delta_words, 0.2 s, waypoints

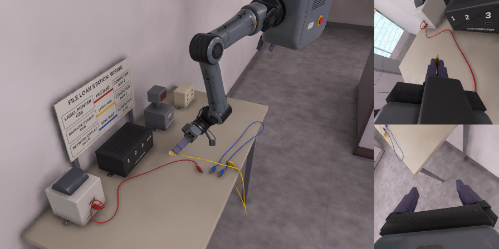R 468 701 1790, -38 79 -49, -50 27 82, 94. L -47 814 968, -69 45 -56, -9 72 69, 8. Base. Camera 1708, 0 58 82, 100 0 0

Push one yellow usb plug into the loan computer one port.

R right 0 L left 26 down 5 near 6 tipnear 8 cw 4 tipright 1 close 8 B500500500
